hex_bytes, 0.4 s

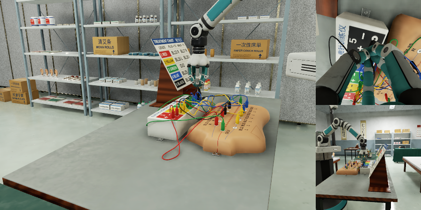R 194 244 1247, 0 100 0, 40 0 -92, 0, tips 0 -4 147, 9 -3 145, 6 7 145, -4 6 146, -9 -2 147. Base. Camera 395, 0 27 96, 100 1 0

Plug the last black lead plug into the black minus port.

8027EE810800800800BF1800800800800800800800800800800800800800800800800800800
